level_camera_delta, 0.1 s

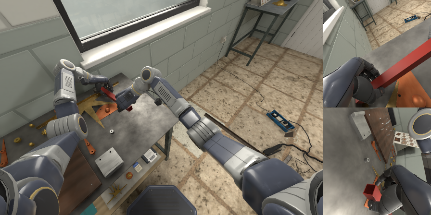R -185 538 408, -35 87 35, -71 -1 -71, 25, tips 15 17 124, 16 71 125, 6 44 71, -10 40 63, -22 39 57. L -312 567 532, 12 99 -11, -68 0 -73, 19, tips 16 -29 124, 21 -63 125, 4 -63 126, -12 -63 122, -27 -61 109. Base. Head 0 53. Camera 622, 0 80 60, 100 0 0

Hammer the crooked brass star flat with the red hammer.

R502503502501496500496t500504500i499498500m500500502r500500502l501500502 L500498500500500500485t503468486i499517494m501511496r500504498l500501500 B500500500
